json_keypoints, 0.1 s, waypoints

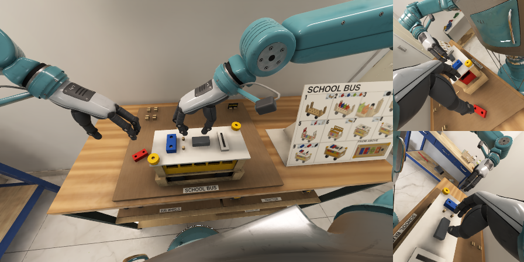R 371 -81 218, 1 5 -100, 32 95 5, 35, tips 15 22 125, 24 72 126, 7 72 125. L 412 120 220, -1 -1 -100, 23 97 -1, 78, tips 15 0 125, 24 -93 126, 6 -93 125. Base. Head -16 50. Camera 151 -22 484, 62 -18 -77, -28 -96 0
{"right": {"points": [370.0, -86.9, 337.8, 362.6, -107.5, 216.7, 379.9, -55.3, 219.2], "thumb": [15.0, 21.8, 124.6], "index": [23.8, 72.2, 125.7], "middle": [6.9, 71.5, 125.5]}, "left": {"points": [413.5, 120.3, 339.6, 423.5, 167.2, 219.2, 401.3, 72.0, 220.0], "thumb": [14.9, -0.5, 124.8], "index": [23.6, -93.1, 125.6], "middle": [6.3, -93.4, 125.5]}, "base": [0.0, 0.0, 0.000], "head": [-0.286, 0.873]}

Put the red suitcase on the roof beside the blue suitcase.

{"right": {"points": [363.6, -180.9, 342.6, 352.0, -202.8, 222.0, 377.7, -154.0, 223.3], "thumb": [15.1, 21.7, 124.6], "index": [23.8, 72.3, 125.6], "middle": [6.9, 71.6, 125.5]}, "left": {"points": [437.9, 118.7, 300.6, 433.2, 166.5, 180.3, 440.9, 69.1, 180.9], "thumb": [15.0, -0.6, 124.8], "index": [23.6, -93.4, 125.6], "middle": [6.3, -93.6, 125.5]}, "base": [0.4, 0.3, 0.000], "head": [-0.283, 0.872]}
